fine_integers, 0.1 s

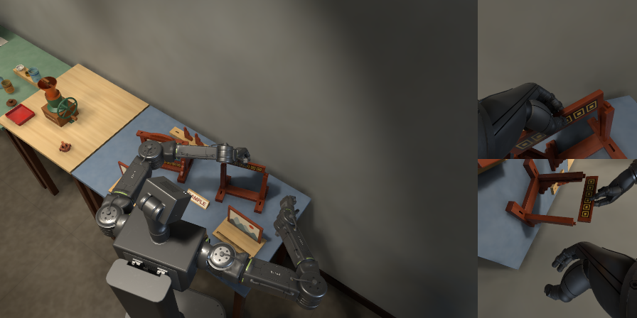R 480 -390 1031, 56 -52 -65, 68 73 0, 31, tips 12 17 104, 20 61 105, 5 61 105, -8 34 56, -18 32 50. L 590 -131 1078, 2 -34 -94, -100 -5 0, 4, tips 14 -31 104, 20 -47 105, 6 -47 105, -8 -35 47, -18 -35 43. Base. Camera -416 -392 2523, 57 17 -81, 33 -94 4
48008,-38972,103138,8390,21466,-3946,3107,1242,1727,10390,1972,6111,10523,535,6077,10470,-820,3375,5553,-1796,3248,5014,58985,-13109,107779,20863,-19872,3715,351,1375,-3127,10371,1997,-4740,10506,586,-4735,10504,-825,-3529,4679,-1830,-3451,4253,0,0,0

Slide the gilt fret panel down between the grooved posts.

48002,-38953,103146,8393,21466,-3941,3090,1258,1734,10392,1969,6050,10521,532,6083,10467,-824,3370,5547,-1777,3246,5022,58804,-13114,106978,20703,-20020,3673,0,1953,-6886,7915,1520,-2607,9389,369,-2651,9206,-839,-3458,4729,-1800,-3454,4248,-1,-4,-1
